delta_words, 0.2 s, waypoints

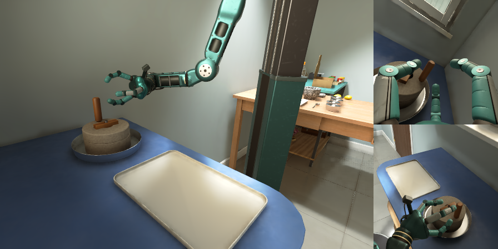R -261 168 734, -68 3 -73, -74 0 68, 70, tips 0 -43 152, 37 21 152, -37 22 152. Base. Camera 347, 1 36 93, 100 -3 0

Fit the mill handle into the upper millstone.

R right 8 up 10 away 8 tipnear 1 tipleft 1 open 1t500500500i500500500m500500500 B499500500
